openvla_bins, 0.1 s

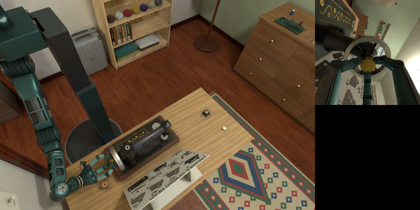R -228 280 902, 82 -47 33, 14 -40 -91, 29, tips 0 -22 151, 21 12 151, -20 11 151. Base. Camera 1113, 3 -55 -84

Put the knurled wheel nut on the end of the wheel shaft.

128 127 128 141 121 133 25 128 128 128 128 128 128 128 128 128 128 128 128
